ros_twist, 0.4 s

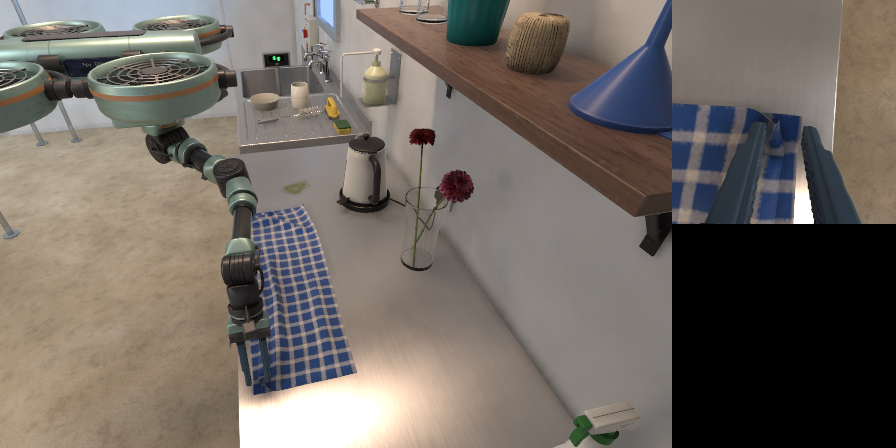R 244 -642 30, 1 -40 -91, -100 0 -1, 28. Camera 310 -1120 784, 17 77 -61, 98 -22 -1

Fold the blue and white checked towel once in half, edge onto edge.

twist: {linear: {x: 0.068, y: 0.058, z: 0.159}, angular: {x: 0.23, y: 0.01, z: 0.00}}
gripper: {position: 0.049}
